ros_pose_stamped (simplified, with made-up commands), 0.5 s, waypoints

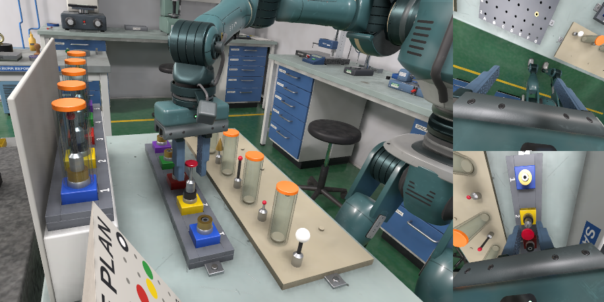R 583 -131 947, 0 0 -100, 100 1 0, 31. L 371 250 1159, 0 0 -100, 0 -100 0, 110. Base. Camera 794 304 1213, -49 -76 -42, -86 51 8
right_pose: {position: {x: 0.5830, y: -0.1306, z: 0.9475}, orientation: {x: -0.704, y: -0.710, z: 0.000, w: 0.003}}
right_gripper: {position: 0.0305}
left_pose: {position: {x: 0.3707, y: 0.2505, z: 1.1589}, orientation: {x: 1.000, y: 0.000, z: 0.000, w: 0.000}}
left_gripper: {position: 0.1100}
base: {forward: 0.0000, left: 0.0000, turn_left: 0.000}

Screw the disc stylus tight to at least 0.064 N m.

right_pose: {position: {x: 0.5828, y: -0.1305, z: 0.9499}, orientation: {x: -0.222, y: -0.975, z: 0.000, w: 0.001}}
left_pose: {position: {x: 0.3705, y: 0.2505, z: 1.1589}, orientation: {x: 1.000, y: 0.000, z: 0.000, w: 0.000}}
base: {forward: -0.0001, left: 0.0000, turn_left: 0.000}
